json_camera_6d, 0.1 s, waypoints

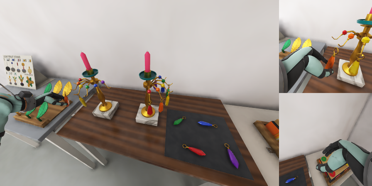R 461 -55 56, -17 31 93, 92 -30 27, 36, tips 12 15 105, 18 63 106, 4 64 106. L -380 44 480, 68 36 64, 40 54 -74, 10, tips 13 -22 104, 13 -52 105, 6 -37 53. Base. Head 15 25. Camera 505, -7 -77 -63
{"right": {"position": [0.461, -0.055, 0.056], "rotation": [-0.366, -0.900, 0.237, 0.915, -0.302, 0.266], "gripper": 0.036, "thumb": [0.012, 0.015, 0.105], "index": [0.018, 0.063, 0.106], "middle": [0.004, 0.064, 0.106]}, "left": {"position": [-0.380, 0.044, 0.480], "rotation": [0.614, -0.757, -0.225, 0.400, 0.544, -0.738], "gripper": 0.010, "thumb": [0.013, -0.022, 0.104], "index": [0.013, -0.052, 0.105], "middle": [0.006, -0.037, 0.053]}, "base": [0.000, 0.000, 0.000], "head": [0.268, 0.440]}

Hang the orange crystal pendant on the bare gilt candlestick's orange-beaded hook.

{"right": {"position": [0.461, -0.055, 0.056], "rotation": [-0.365, -0.902, 0.229, 0.915, -0.303, 0.266], "gripper": 0.037, "thumb": [0.012, 0.015, 0.105], "index": [0.018, 0.063, 0.106], "middle": [0.004, 0.064, 0.106]}, "left": {"position": [-0.378, 0.022, 0.490], "rotation": [0.565, -0.801, -0.198, 0.479, 0.514, -0.711], "gripper": 0.000, "thumb": [0.014, -0.035, 0.101], "index": [0.015, -0.040, 0.101], "middle": [0.006, -0.037, 0.053]}, "base": [0.000, 0.000, -0.001], "head": [0.266, 0.443]}
